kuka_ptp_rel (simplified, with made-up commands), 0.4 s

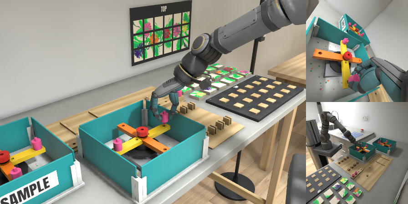R joints -8 14 -20 111 49 33 -72, 517 -11 92, 1 -1 -100, 91 42 1, 15, tips 13 24 104, 20 51 105, 5 52 106. Torso joints 525. Base. Camera 236 645 478, 39 -81 -43, -90 -43 0

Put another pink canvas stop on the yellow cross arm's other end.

PTP_REL {A1 0.34, A2 0.33, A3 0.42, A4 0.41, A5 0.84, A6 -0.55, A7 -0.92}
GRIP(0.3)
